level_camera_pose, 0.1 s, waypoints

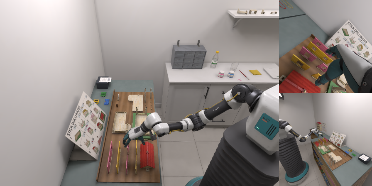R -29 944 650, -6 100 -1, -99 -6 -13, 96, tips 15 -12 123, 21 103 125, 4 106 125, -13 105 122, -27 100 105. Base. Camera 1119, 0 63 77, 100 0 0
R493736412494600499401494487096t500500500i500500500m500500500r500500500l500500500 B500500500

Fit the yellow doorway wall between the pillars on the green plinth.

R493736412494600499401494486096i500503499m500501500r500502500l499504498
